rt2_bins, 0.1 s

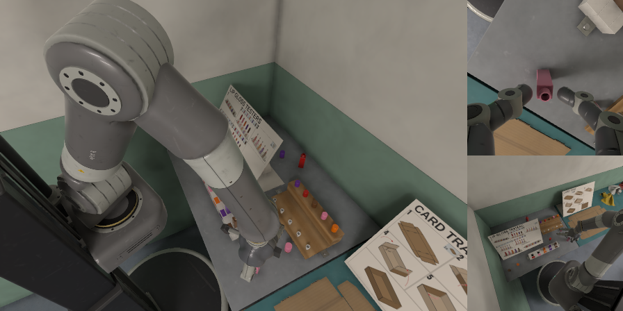R 282 -309 80, 6 2 -100, 96 29 6, 32, tips 0 -29 176, 30 124 157, 0 26 178, -30 125 157. Base. Camera 47 -483 831, 47 51 -72, 71 -70 -3

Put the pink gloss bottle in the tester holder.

0 128 128 125 128 127 129 213 128 128 128 128 129 128 128 128 128 128 129 128 128 128 128
